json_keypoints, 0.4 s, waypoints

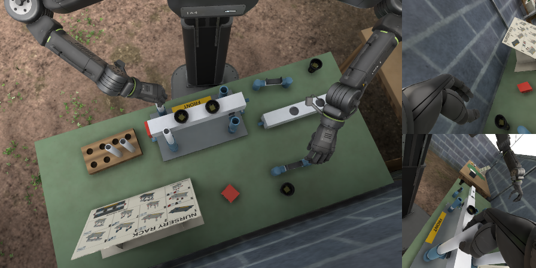R 321 -203 273, 0 2 -100, 0 100 2, 17, tips 13 24 104, 18 55 105, 3 53 106, -11 48 102, -23 50 92. L 552 281 323, 24 -10 -97, -91 33 -26, 24, tips 13 -21 105, 17 -58 106, 4 -58 105, -10 -58 102, -23 -60 92. Base. Camera 700 -63 1215, -25 1 -97, 5 100 0
{"right": {"points": [321.0, -205.1, 392.5, 321.3, -221.9, 272.2, 321.4, -184.5, 272.8], "thumb": [13.0, 24.1, 104.2], "index": [18.2, 55.1, 105.2], "middle": [3.4, 53.2, 105.6], "ring": [-10.8, 48.1, 101.8], "little": [-22.8, 50.3, 91.9]}, "left": {"points": [522.8, 292.6, 439.0, 531.9, 288.3, 317.4, 572.1, 273.7, 329.0], "thumb": [12.7, -21.0, 104.7], "index": [17.3, -57.8, 105.7], "middle": [3.6, -57.9, 105.0], "ring": [-10.4, -58.2, 101.9], "little": [-23.1, -60.3, 91.9]}, "base": [0.0, 0.0, 0.000]}

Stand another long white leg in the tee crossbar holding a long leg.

{"right": {"points": [321.0, -205.1, 372.5, 321.3, -215.0, 252.3, 321.4, -191.4, 252.7], "thumb": [13.9, 42.8, 98.2], "index": [17.2, 43.9, 102.0], "middle": [3.9, 45.2, 102.4], "ring": [-10.8, 48.9, 101.8]}, "left": {"points": [522.4, 292.4, 439.1, 531.6, 288.1, 317.5, 571.5, 273.6, 329.0], "thumb": [12.9, -20.9, 104.7], "index": [17.2, -58.0, 105.7], "ring": [-10.5, -58.5, 102.6], "little": [-23.0, -60.7, 91.9]}, "base": [0.2, -0.2, 0.000]}
